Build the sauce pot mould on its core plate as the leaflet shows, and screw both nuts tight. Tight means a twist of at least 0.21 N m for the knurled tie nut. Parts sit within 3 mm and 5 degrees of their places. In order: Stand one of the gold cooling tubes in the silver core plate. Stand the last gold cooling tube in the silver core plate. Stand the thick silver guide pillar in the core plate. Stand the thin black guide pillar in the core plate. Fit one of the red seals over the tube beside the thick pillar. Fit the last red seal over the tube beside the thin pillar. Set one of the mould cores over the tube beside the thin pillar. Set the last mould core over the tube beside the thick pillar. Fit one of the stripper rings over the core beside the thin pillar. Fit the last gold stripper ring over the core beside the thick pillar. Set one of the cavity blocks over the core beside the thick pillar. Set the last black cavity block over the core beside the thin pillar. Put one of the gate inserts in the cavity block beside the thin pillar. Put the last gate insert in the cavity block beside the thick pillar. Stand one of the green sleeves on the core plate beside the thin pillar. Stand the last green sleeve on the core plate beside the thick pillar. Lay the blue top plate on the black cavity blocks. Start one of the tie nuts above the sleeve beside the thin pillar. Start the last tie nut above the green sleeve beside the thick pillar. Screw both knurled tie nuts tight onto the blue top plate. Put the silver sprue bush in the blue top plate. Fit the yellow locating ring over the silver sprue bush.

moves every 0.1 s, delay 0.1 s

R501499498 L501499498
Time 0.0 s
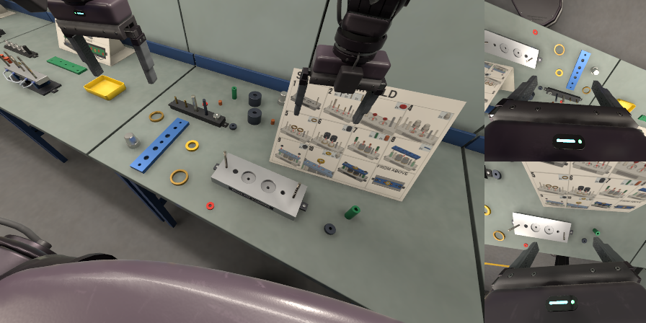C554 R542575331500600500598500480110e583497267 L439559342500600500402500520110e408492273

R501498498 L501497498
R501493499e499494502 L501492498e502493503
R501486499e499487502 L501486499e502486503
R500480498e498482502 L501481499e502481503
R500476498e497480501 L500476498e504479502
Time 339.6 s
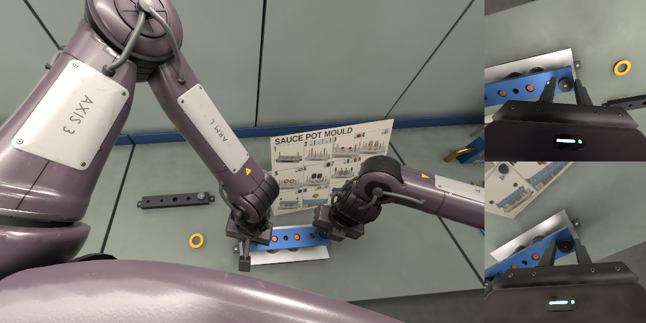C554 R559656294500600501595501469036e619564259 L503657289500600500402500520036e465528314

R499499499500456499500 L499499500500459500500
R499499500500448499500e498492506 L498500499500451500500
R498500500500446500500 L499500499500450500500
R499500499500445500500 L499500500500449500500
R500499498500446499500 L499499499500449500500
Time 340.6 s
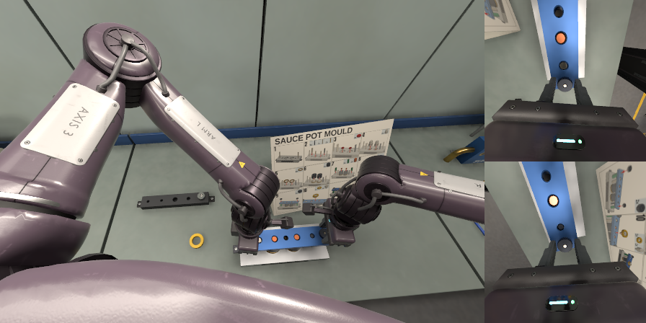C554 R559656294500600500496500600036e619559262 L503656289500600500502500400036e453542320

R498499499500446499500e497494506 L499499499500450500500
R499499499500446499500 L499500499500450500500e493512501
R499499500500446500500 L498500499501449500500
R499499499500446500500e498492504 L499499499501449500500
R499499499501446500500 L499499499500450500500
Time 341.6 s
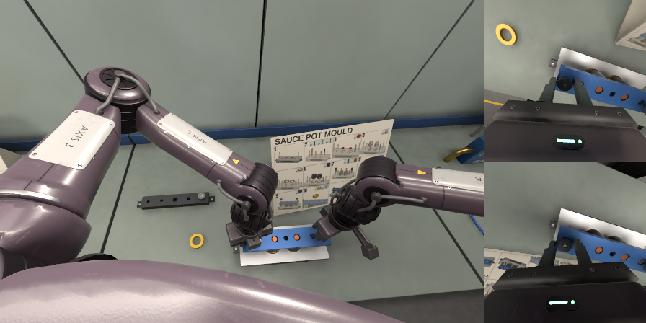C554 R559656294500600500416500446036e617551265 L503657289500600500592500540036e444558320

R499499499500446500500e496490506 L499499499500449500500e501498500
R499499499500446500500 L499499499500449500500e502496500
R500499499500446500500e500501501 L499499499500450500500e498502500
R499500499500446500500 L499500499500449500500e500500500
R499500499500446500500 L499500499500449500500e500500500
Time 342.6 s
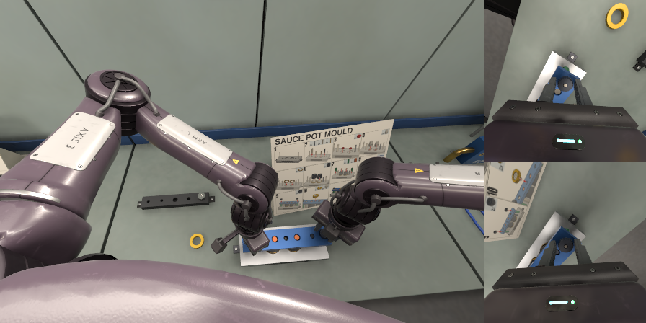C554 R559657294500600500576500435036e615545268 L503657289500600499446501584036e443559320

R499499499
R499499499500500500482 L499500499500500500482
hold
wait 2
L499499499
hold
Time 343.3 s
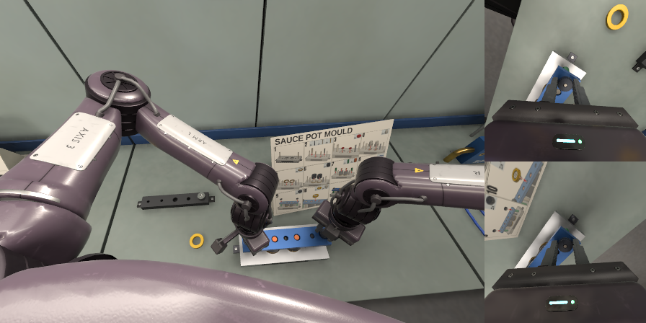C554 R559656294500600500576500435030e614545268 L503657289500600500446500584030e443559320

R499500500500504500500 L499499498500504500500
R499500500500524500500 L499499499500522500500
R499500500500545500500 L499499499500541499500e504489500
R499500500500553500500 L499499499500549499500
R499500500500554500500 L499499499500550500500
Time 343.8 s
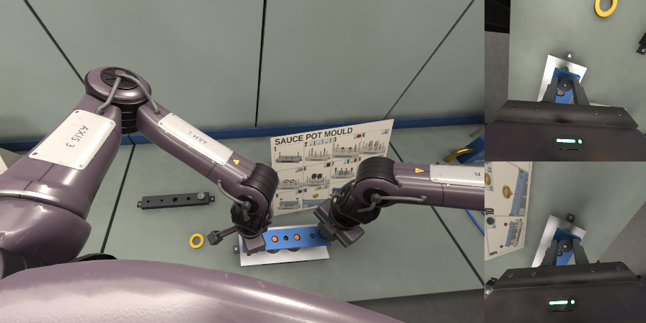C554 R559656294500600500549500413029e615546268 L503657289500600500476500597029e444556320

R499500500501555500500 L499499499500551500500e508485501
R499500500501555500500 L499499499500551500500
R499500500500554500500 L499499499500550500500
R499500500500554500500e503507498 L499499499500551500500
R499500500501555500500 L499499499500551500500
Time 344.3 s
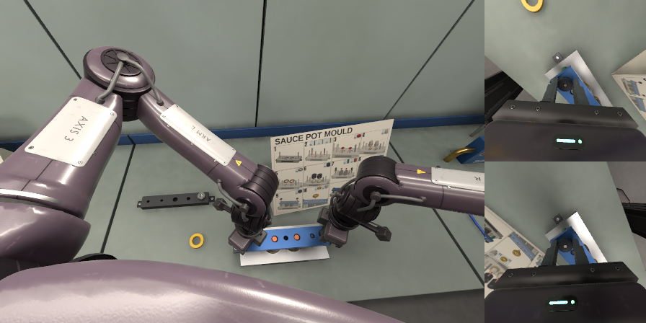C554 R559656294500600500448500414029e617552265 L503657289500600500567500574029e448549321

R499500500501555500500 L499499499500550500500e509485498
R499500500501554500500 L499499499500550500500
R499500500501554500500e502505498 L499499499500551500500e510484497
R499500500500554500500 L499499499500551500500
R499500500500554500500 L499499499500551500500
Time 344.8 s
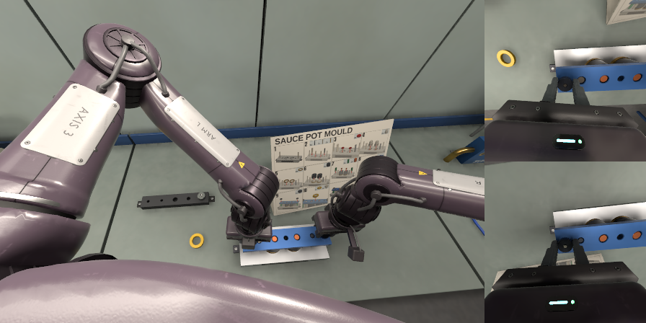C554 R559656294500600500400500502029e618556263 L503657289500600500599500485029e454541320

R499500500501555500500 L499499499500551500500e512485495
R499500500501555500500 L499499499500550500500
R499500500500554500500e500505499 L499499499500550500500e505492497
R499500500500554500500 L499499499500551500500e501497499
R499500500500554500500 L499499499500551500500e500500500
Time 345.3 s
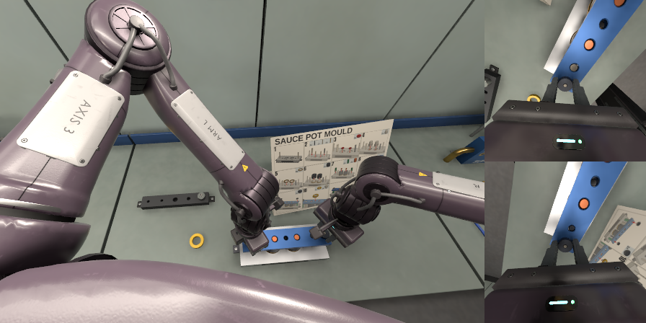C554 R559657294500600500452500588029e619559262 L503657289500600500543500410029e459534317

R499500500500555500500 L499499499500551500500e500499500
R499500500500555500500 L499499499500550500500e499500500
R499500500500554500500 L499499499500550500500e499499500
R499500500500554500500 L499499499500551500500e500500500
R499500500500554500500 L499499499500551500500e500499500
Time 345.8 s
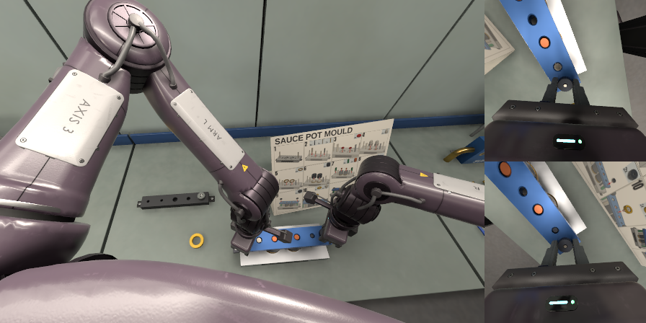C554 R559656294500600500553500585029e619562261 L503657289500600500449500414029e459534317

R499500500500555500500e500499501 L499499499500550500500e499500500
R499500500500555500500e500496502 L499499499500551500500e499499500
R499500500500554500500 L499499499500551500500
R499500500501550500500 L499499499500547500500
R499500500501531500500 L499499499500529500500
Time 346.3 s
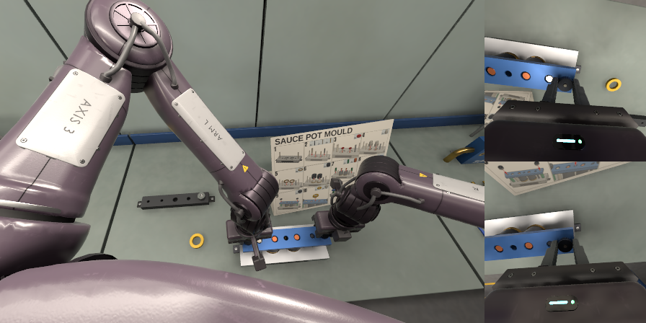C554 R559657294500600500600500497029e619563260 L503657289500600500400500495029e461533317

R499500500500511500500
L499499499500501500500
hold
R499499499
hold
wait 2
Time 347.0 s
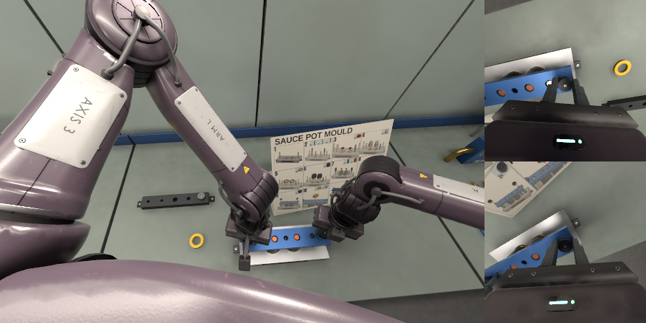C554 R559657294500600500595500469029e619564260 L503657289500600500402500521029e462531315

R499499499500500500510 L499499499500500500510
R499499499500500500507 L499499499500500500508
hold
hold
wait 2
R498500499500499500500 L499500499500499500500
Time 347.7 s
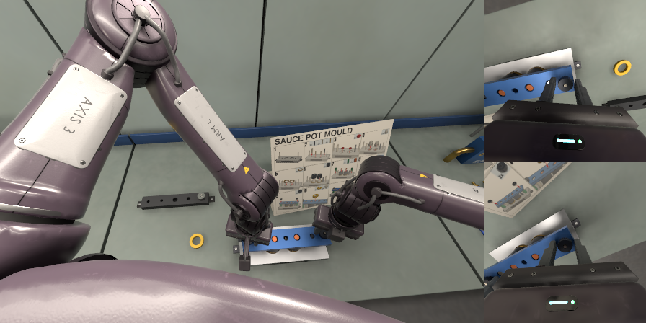C554 R559657294500600500595500469036e619564259 L503657289500600500402500521037e462531315

R498500500501483500500 L499500499500481500500
R499500500501464500500 L499499499500459500500
R499499499500455500500 L498499499500448500500
R499499499500454499500e499495504 L498500499500446500500
R499499500500454499500 L499500500500446500500
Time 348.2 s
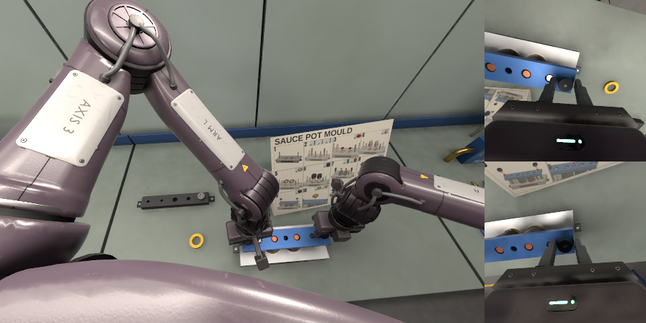C554 R559657294499600500599500514036e619564259 L503657289500600500405500469037e458535318

R498499499500453500500 L499500500500445500500
R499499499500453500500e499495503 L499500499500445500500
R500499499500453499500 L499499499500446500500
R499499499501453500500 L498499499500446500500e490514502
R498500499500454500500e500494503 L499500499500445500500
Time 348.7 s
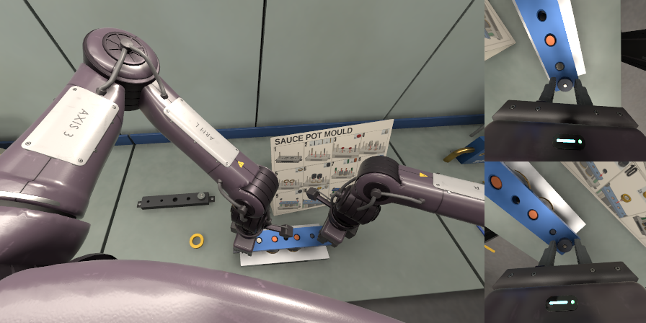C554 R559657294500600500558500582036e619561261 L503657289500600499470500405037e451545320

R499499499500454499500 L499500499500445500500
R499499499500453499500 L499500499500446501500
R498500499500453500500e498495504 L499500499500446501500
R499499499500453500500 L499499499501445500500
R499498499500453500500 L499499499501445500500e493512500
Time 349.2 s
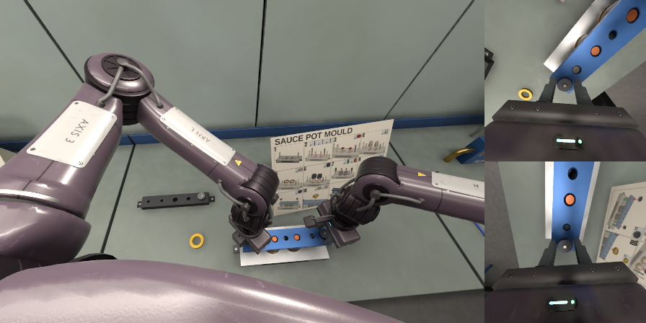C554 R559657294500600500463500593036e619558262 L503657289500600499575500434037e446553321

R499499499500453500500 L499500499500446500500
R499499500501454500500e497493504 L499500499500446500500
R499500499500454500500 L499500499500445500500
R499499499500453500500 L499499499500445500500e500502499
R499499499500453500500 L499499499500446500500e502496500
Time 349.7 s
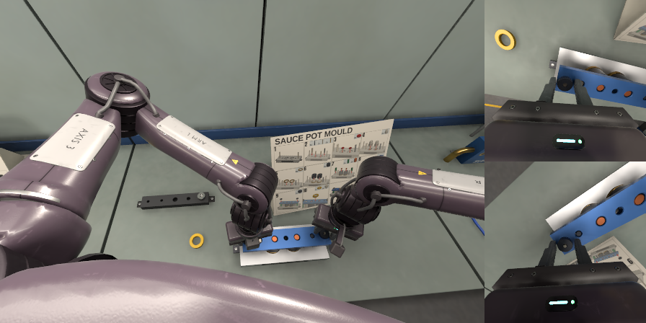C554 R559657294500600500404500529036e618554264 L503657289500600500594500534037e442561320

R499499499501453500500 L499499499500446500500e500501499
R499500499501453500500 L499500498500445500500e501499500
R499499499500454499500 L499500499500445500500
R499499499500454499500 L499500499500445500500e501499500
R499499500500453500500 L498500499500446500500e502497500
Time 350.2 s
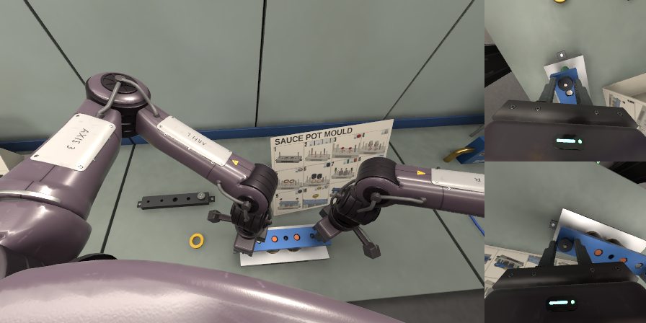C554 R559657294500600500419500442036e617551266 L503657289500600500517500599037e442561320

R499499500500454500500 L499499500500447500500
R500500499500470500500 L499499499499464500500
R499499499500489500500 L499499499500487500500
L499500499500498500500
hold
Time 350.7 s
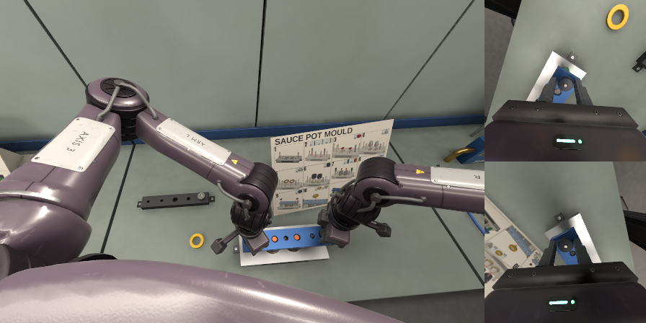C554 R559657294500600500469500405036e616549266 L503657289500600500445500584037e442562320

R499500499500500500482 L499499499500500500482
hold
hold
hold
hold
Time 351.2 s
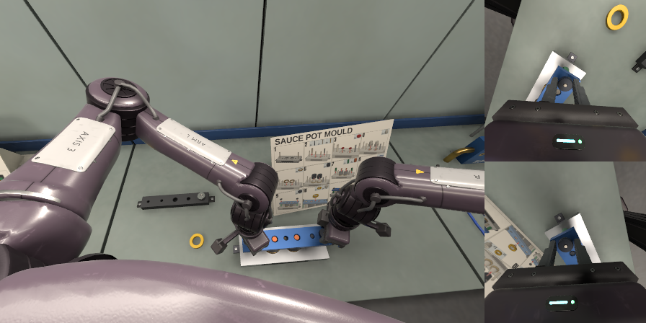C554 R559657294500600500469500405030e616549266 L503657289500600500445500584030e442562320

hold
R499499500500502500500 L499500499500501500500
R499499500500519500500e499500501 L499500499500515500500e501495501
R499499500501540500500 L499500499500533500500
R499499499500550500500 L499500499500541500500e505490501
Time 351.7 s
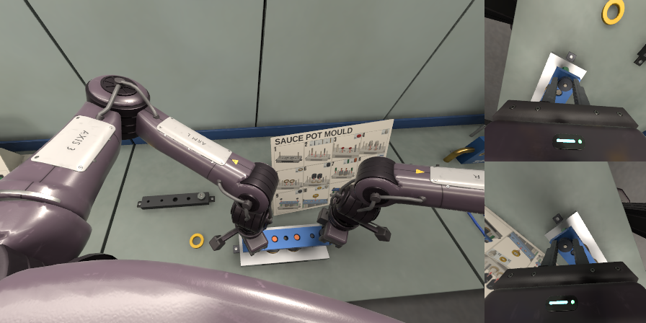C554 R559657294500600500450500413029e616549267 L503657289500600500460500592029e442561320

R499499499500552500500 L499500499500542500500
R499499499500553500500 L499500499500542500500e505489501
R499499499500553500500 L499500499500542499500
R499499499500553500500e501504499 L499500499500543500500
R499499499500553500500 L499500499500543500500
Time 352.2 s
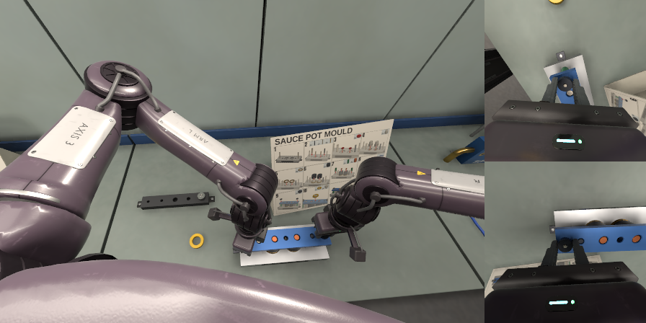C554 R559657294500600500400500497029e618554264 L503657289500600500540500592029e445555320

R499499499500552500500 L499500498500542500500e507488501
R499499499500552500500 L499500498500542500500
R499499499500553500500 L499500498500542500500
R499499499500553500500 L499500498500542500500
R499499499500553500500e500505499 L499500498500543500500e509487498
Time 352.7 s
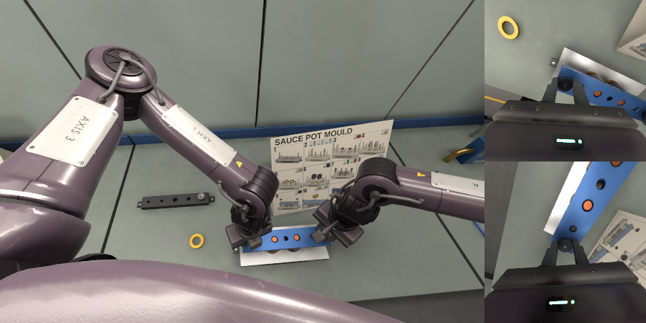C554 R559657294500600500445500583029e618557263 L503657289500600500594500533029e449550320

R498499499500552500500 L499500498500542500500
R498499500500547500500 L499500498500538500500
R498499500501540501500 L499500498500532500500
R498499500501533500500e500502500 L499500498500527500500
R499499500500528500500 L499500498500523500500
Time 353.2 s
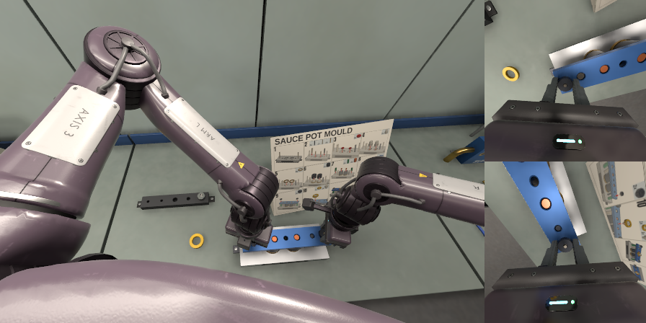C554 R559657294500600500530500596029e619560261 L503657289500600500593500464029e452543320

R499499500500526500500 L499500498500521500500e504492499
R499499500500526500500 L499500498500521500500
R499499500501527500500 L499500498500521500500
R499499500501526500500 L499500498500520500500
R499499500500520500500 L499500498500516500500
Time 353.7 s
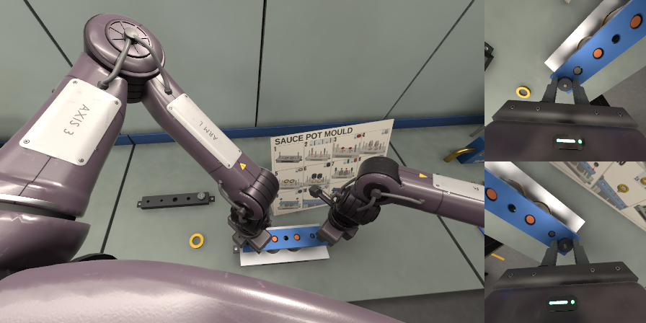C554 R559657294500600500572500569029e619562261 L503657289500600500570500429029e455539319

R499499499500513500500 L499500498500510500500
R499499499500510500500 L499500498500507500500
R500499499500509500500 L499500498500507500500
R499499499500509500500 L499500499500507500500
R499499499500510500500e498498503 L499500499500507500500
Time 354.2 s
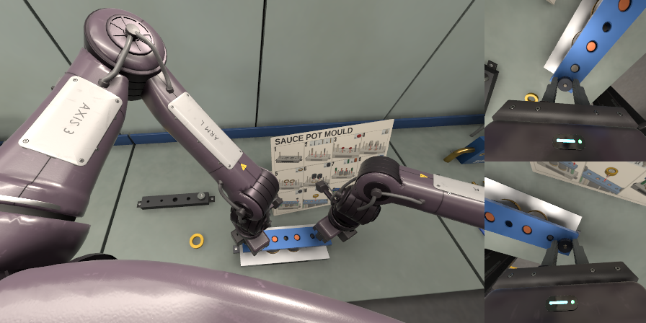C554 R559657294500600500586500551029e619563260 L503657289500600500555500417029e456538318

R499499499500515500500 L499500499500511500500
R499499499500522500500 L499500499500517500500e505493498
R499499499500499500500 L499500499500499500500
hold
hold
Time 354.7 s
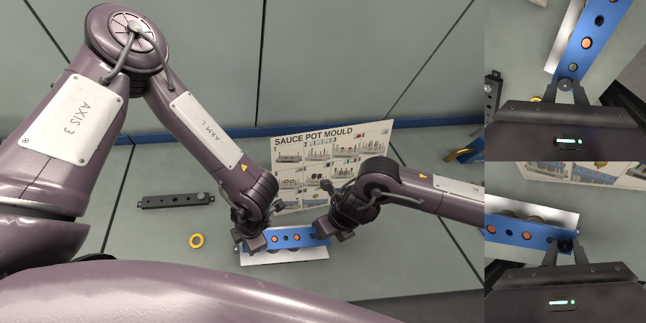C554 R559657294500600500593500537029e619563260 L503657289500600500545500411029e457536318

hold
hold
L499500499500522500500
L499500499500544500500
L499500499500550500500e502497499
L499500499500549500500
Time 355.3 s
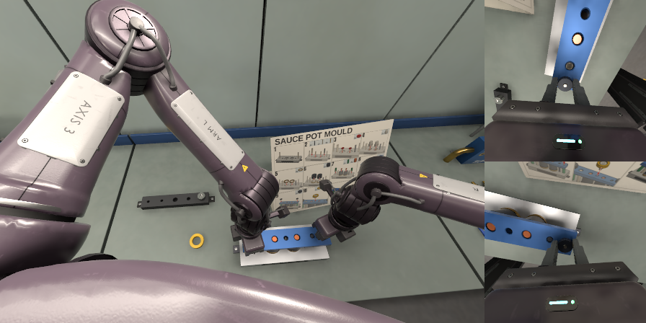C554 R559657294500600500592500540028e619563260 L503657289500600500516500401029e459534317

L499500499500544500500e500500500
L499500499500536500500e496504502
L499500499500524500500
L499500499500513500500
L499500499500509500500
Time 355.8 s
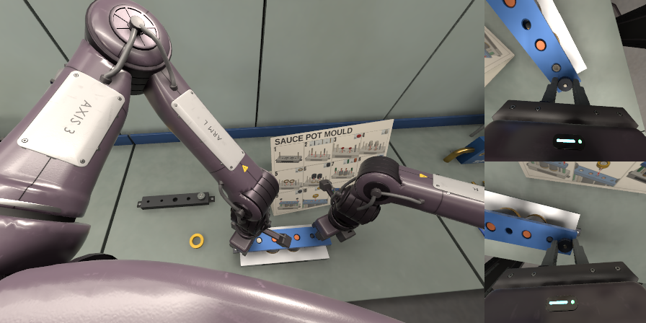C554 R559657294500600500592500540028e619563260 L503657289500600500446500416029e459534317

L499499499500509500500
L499499499500509500500
L499500499500509500500
L498500499500509500500e497501501
L498499499500509500500
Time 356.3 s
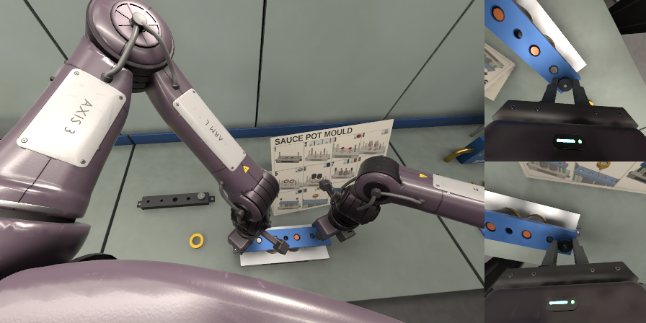C554 R559657294500600500592500540028e619563260 L503657289500600500433500426029e461533317

L499499499500508500500e494505503
L499499499500508500500
L499500499500508500500
L499500499500510500500
L499500499500516500500
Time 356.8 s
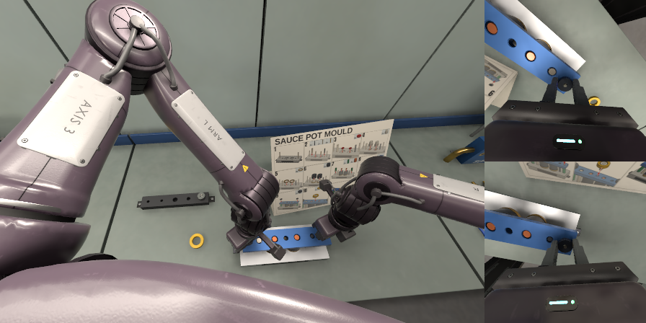C554 R559657294500600500591500540028e619563260 L503657289500600500422500438029e459534317

L499500499500521500500
L499500499500493500500
L499500499500483500500
hold
hold
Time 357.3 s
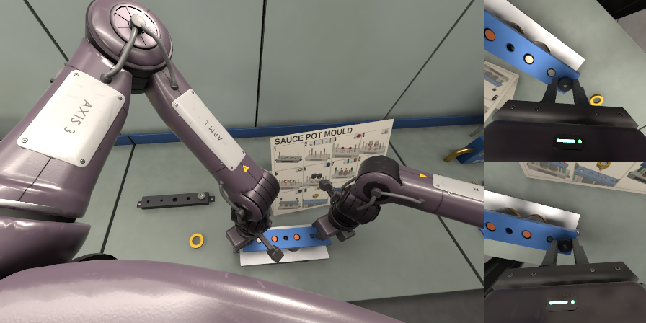C554 R559657294500600500591500540028e619563260 L503657289500600500418500442029e460534317

hold
R499499499500513500500 L499500500500516500500e498499501
R499499499500525500500 L498500500500532499500e496501501
R499499499500528499500 L498500500500536499500
R499499499500525500500 L499499500500532500500
R499499499500515500500 L499499499500519500500
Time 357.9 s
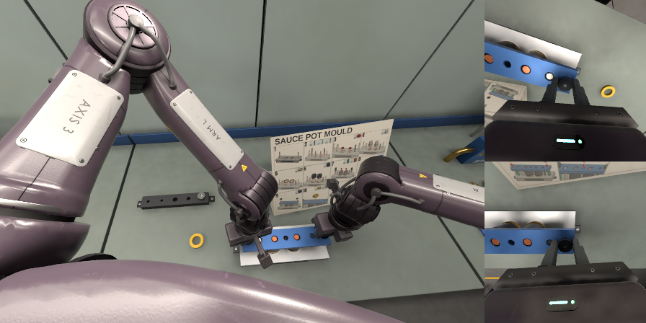C554 R559657294500600500599500513030e619564260 L503657289501600500403501475030e459534317

L499499498500507500500
hold
hold
R499499499500500500515 L499499498500500500521
hold
hold
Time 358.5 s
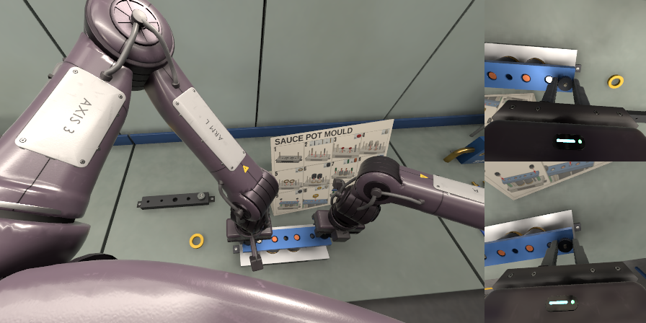C554 R559657294500600500600500500029e619564259 L503657289500600500400500492029e461532316

hold
hold
hold
hold
hold
R499495500e500495502 L498496500
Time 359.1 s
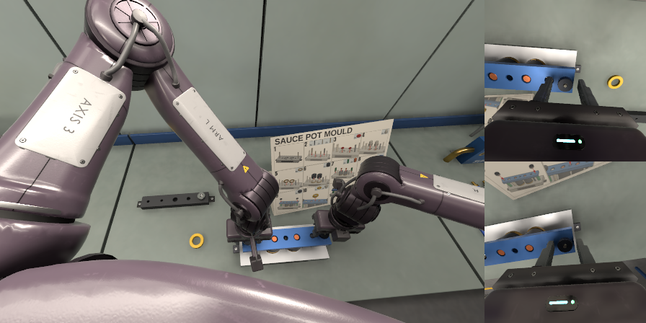C554 R559657294500600500600500500044e619564260 L503657289500600500400500492050e461532316

R500486500e499487504 L498487500
R507478502500496500500e504476499 L494481505500495500500
R520475507500490500500e507474491 L486479514500487500500
R532476514500487500500e509479484 L478480524500481500500e458488501
R540479517500485500500e509484481 L472483531500478500500e443501503
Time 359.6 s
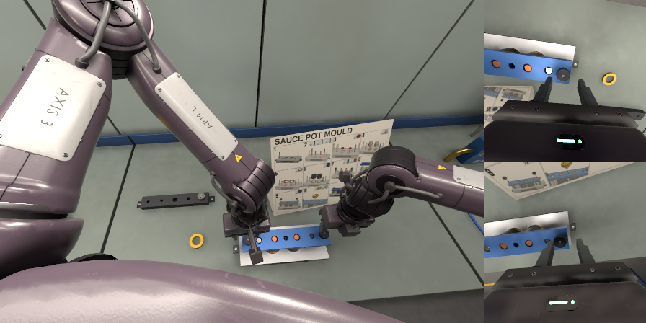C554 R564649296500600500600500507044e621555258 L500650292500600500402500483050e454526316

R545486518500483499500e507484483 L468487534500476500500e436514502
R547494518500483499500e505488487 L466493534500475500500e438521498
R546498517500484500500e503495491 L466499534500475500500e445525494
R541499514500486500500 L466506533501476500500e455526492
R532498511500489499500 L466513531501476501500e462528491
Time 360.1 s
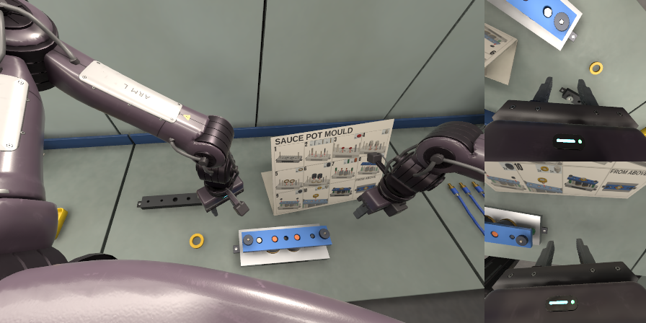C554 R589642307500600500593500537044e626548248 L483644311501600500420500440050e421533314

R522498507500493499500 L467519529500476501500e471525491
R512498504500496500500 L468525527500475500500e477525491
L471528525501475500500e482526492
L475529521501478500500
L481527516500481500500
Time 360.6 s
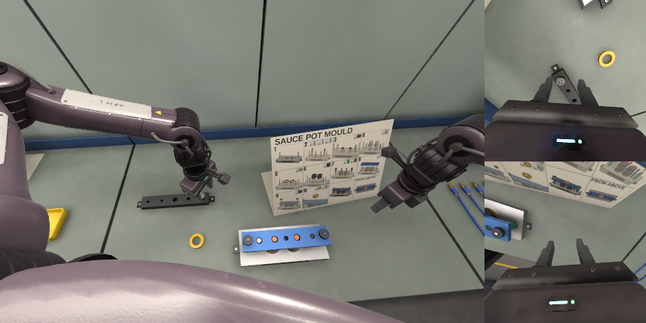C554 R600642311499600500588501548044e626547247 L465656327500600500456500410050e404547309

L488522510500486500500
R500500499 L495517504501492500500
L499511501501496500500
L500506499
hold
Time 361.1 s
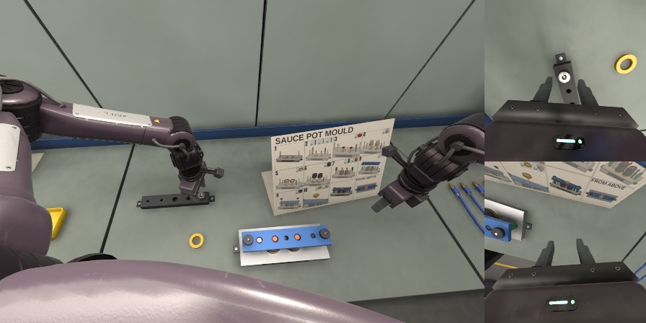C554 R600641311500600500588500548044e626547246 L459666332500600500478500403050e404553308

hold
hold
L500508499
L500515500
L500515500
